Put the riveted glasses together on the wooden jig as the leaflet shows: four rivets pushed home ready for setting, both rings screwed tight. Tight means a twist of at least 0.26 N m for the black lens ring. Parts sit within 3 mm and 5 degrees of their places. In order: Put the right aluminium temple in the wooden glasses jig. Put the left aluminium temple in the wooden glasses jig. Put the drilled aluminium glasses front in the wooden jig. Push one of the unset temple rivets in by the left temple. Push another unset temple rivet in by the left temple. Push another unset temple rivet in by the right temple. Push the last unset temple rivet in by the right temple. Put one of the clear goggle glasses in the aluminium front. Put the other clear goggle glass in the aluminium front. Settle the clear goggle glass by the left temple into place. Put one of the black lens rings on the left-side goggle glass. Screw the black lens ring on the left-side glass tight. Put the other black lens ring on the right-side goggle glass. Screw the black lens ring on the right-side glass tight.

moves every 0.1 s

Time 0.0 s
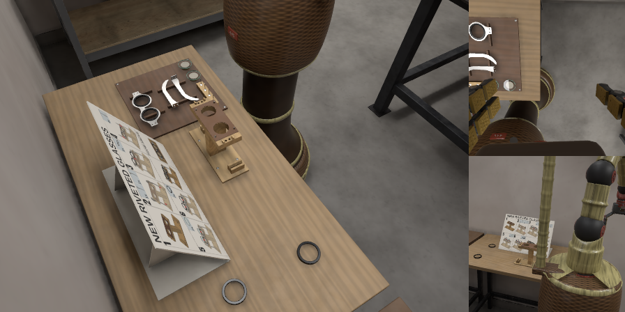C554 R410632526501600500444500583132e491497540

R501498500
B500502500
B499507500
B499515500
B498523500
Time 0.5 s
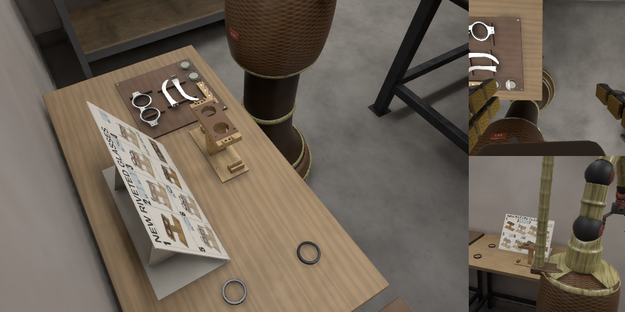C554 R412632523501600500444501583132e492497538

R504498497 B497531500
B496538500
B496544500
B495549500
B495555500
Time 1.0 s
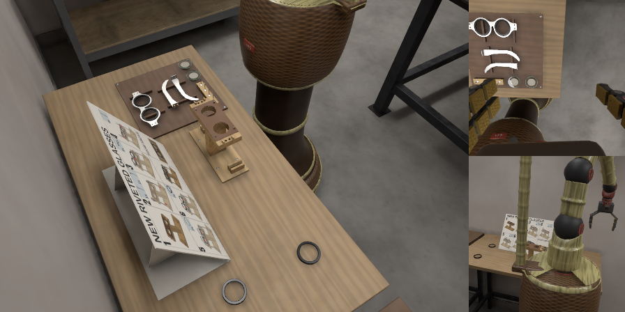C554 R426632506501600500444501583132e505497522

B495559500
B494563500
B494565500
B494567500
B494567500
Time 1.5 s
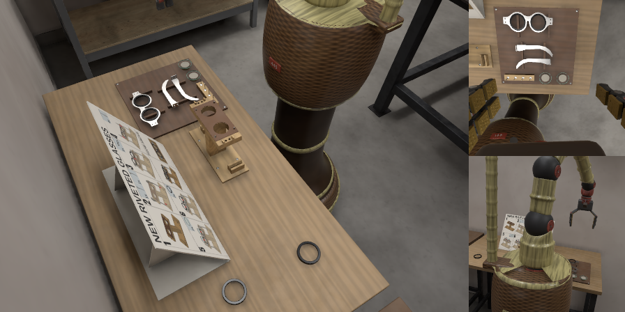C554 R447632481501600500444500583132e525497497

B493567500
B493565500
B494563500
B495560500
B495556500
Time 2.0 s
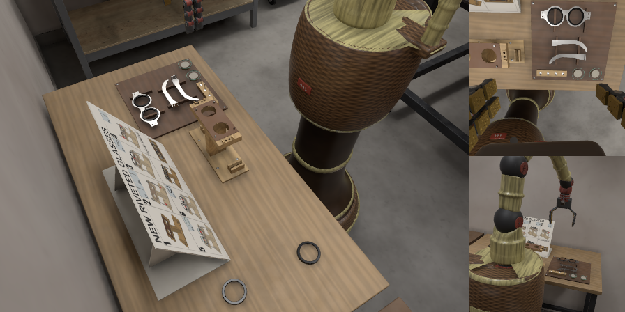C554 R467632455501600500444500583132e546497472

B495550500
B495545500
B496538500
B497531500
B498524500
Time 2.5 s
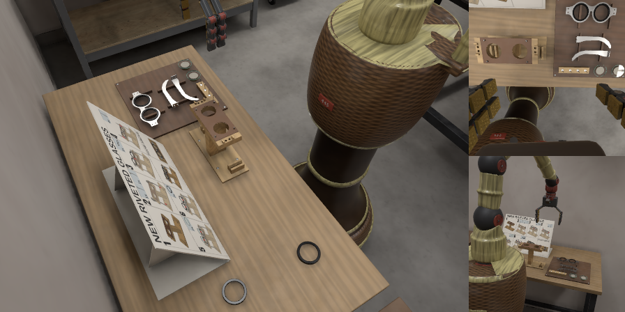C554 R480632440501600500444500583132e560497455

B499516500
B499508500
hold
hold
hold
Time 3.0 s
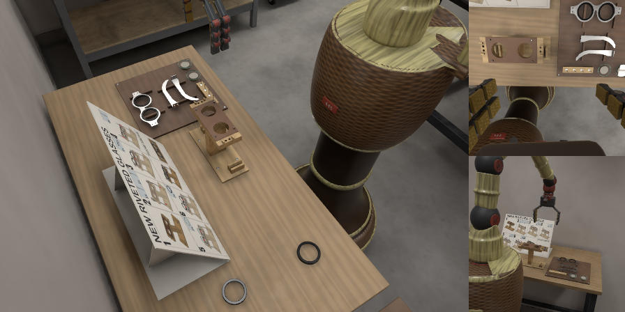C554 R482632438501600500444500583132e562497452

hold
hold
R500502500501500499460
R497507502501500498460
R492515504502500496460
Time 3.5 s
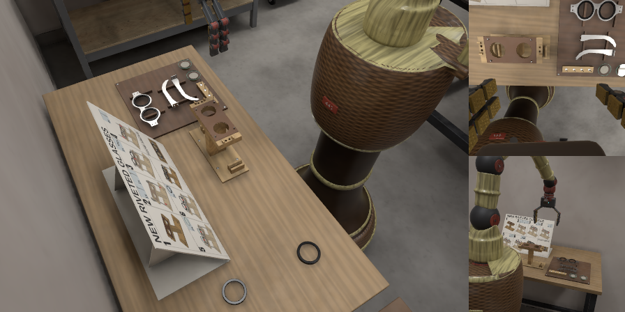C554 R481634438503600501444501583132e560498451

R488522505503501495500
R485528506504501494500
R483532507505501493500
R483533507505501492500
R483533507505501492500
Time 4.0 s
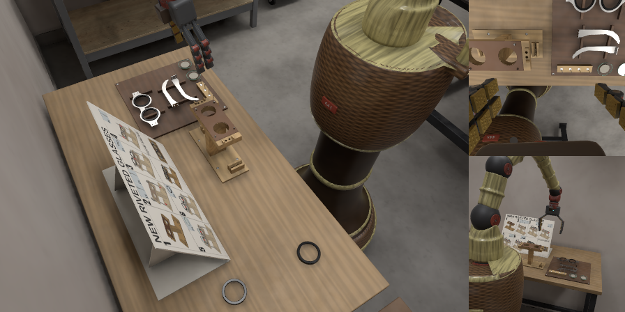C554 R472650441517598509446502584127e541511448

R484533507505501493460
R484533508505500493460
R484533507505500493460
R483533507505501493460
R483533506505501493460
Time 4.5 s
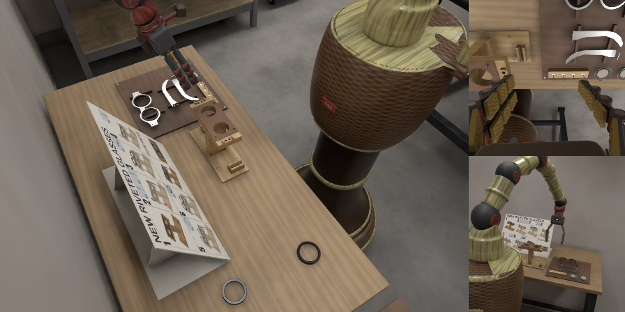C554 R462667445531594517448502585092e521530446

R483533506505501493460
R483533507505500493460
R484533507506500493460
R483533507506501493500
R484533506505501493460
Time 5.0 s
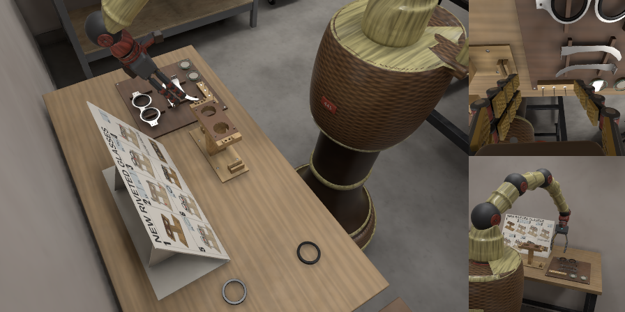C554 R453685448544586525449501586076e505557444

R485531506505500494460
R486528506505500495460
R489523505504500496460
R492518504503500496460
R495511502502500498468
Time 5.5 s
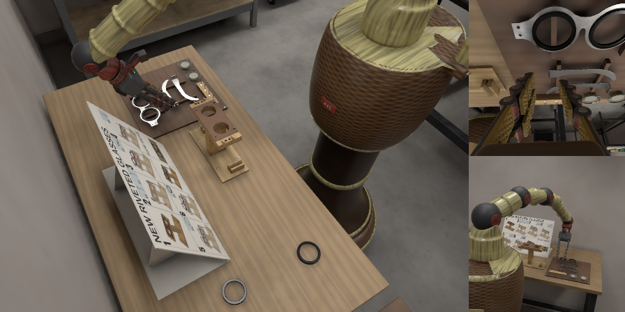C554 R445698450553579530450501586031e497584443

R498506501501500499500
R500501500
hold
hold
hold
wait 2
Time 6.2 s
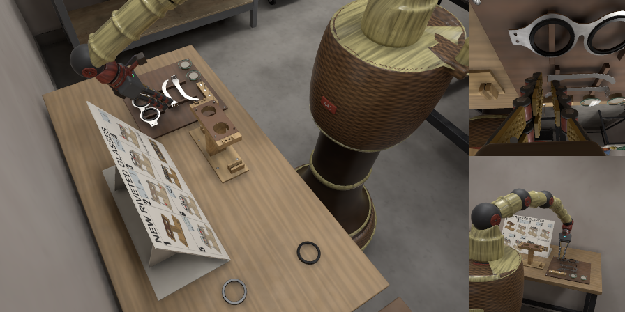C554 R445699451553579531450501586012e497588443

R503497500
hold
R503496500
hold
hold
